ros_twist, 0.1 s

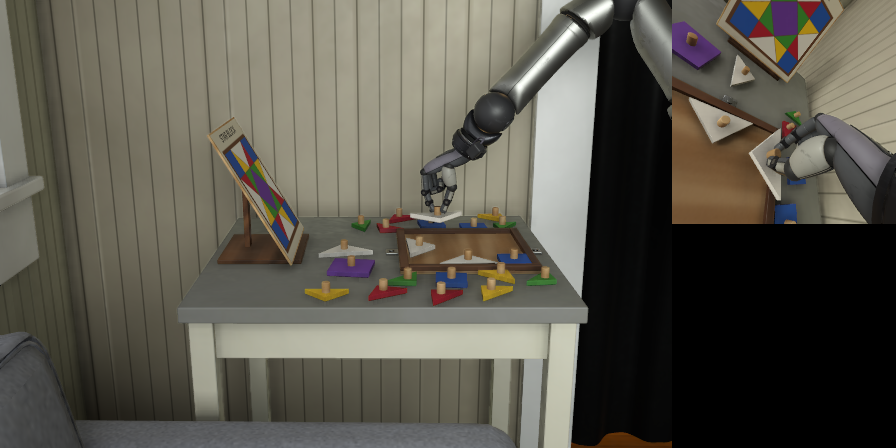R 515 -233 69, 0 0 -100, 94 -33 0, 3, tips 13 28 104, 13 49 105, 6 38 53, -9 36 47. Base. Camera 455 1110 406, 18 -95 -27, -98 -18 -2

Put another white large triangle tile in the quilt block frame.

twist: {linear: {x: 0.000, y: 0.000, z: 0.000}, angular: {x: 0.00, y: 0.00, z: 0.00}}
gripper: {position: 0.000}
thumb: {thumb_x: 0.000, thumb_y: 0.000, thumb_z: 0.000}
index: {index_x: 0.000, index_y: 0.000, index_z: 0.000}
middle: {middle_x: 0.000, middle_y: 0.000, middle_z: 0.000}
ring: {ring_x: 0.000, ring_y: 0.000, ring_z: 0.000}
cmd_vel: {linear: {x: -0.051, y: 0.108}, angular: {z: -0.31}}
